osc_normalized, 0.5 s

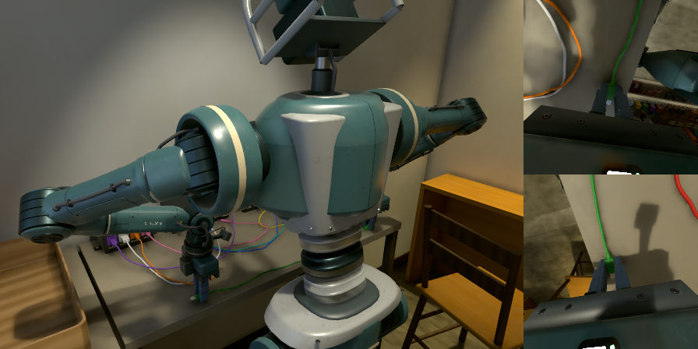R 238 -471 15, -1 -1 -100, 100 1 -1, 14. L 236 166 17, 0 0 -100, -100 1 0, 14. Base. Camera -463 482 609, 77 -54 -34, -58 -82 1

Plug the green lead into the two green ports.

[0.223, 0.005, 0.263, 0.013, 0.004, 0.468, 1.00, 0.323, -0.049, 0.351, -0.011, -0.004, -0.479, 1.00, 0.000, 0.000, 0.000]
